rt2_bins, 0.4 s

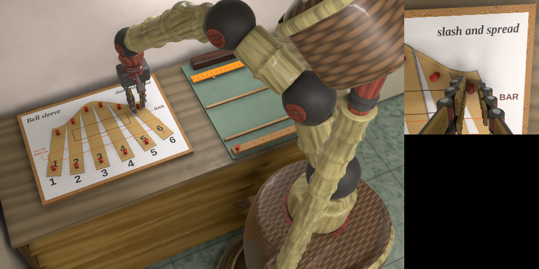R 678 124 43, 0 0 -100, -29 -96 0, 19. Base. Camera -182 636 1291, 42 -39 -82, -66 -75 3

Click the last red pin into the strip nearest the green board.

0 111 122 167 128 128 128 218 128 128 128
